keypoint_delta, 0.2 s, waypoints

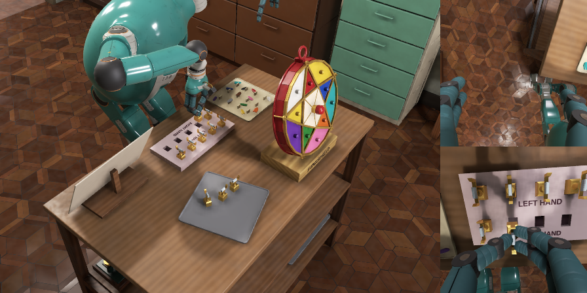R -62 999 1251, 0 100 0, -63 0 -77, 0, tips 0 -9 145, 12 8 146, -12 8 146. L 211 880 1765, 1 100 -1, -50 0 -87, 126, tips 0 75 145, 12 -74 147, -12 -74 147. Base. Camera 1090, 1 68 73, 100 -2 0

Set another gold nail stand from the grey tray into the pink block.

R500506500497500497503500503t500508496i500494498m500494497 L500500500
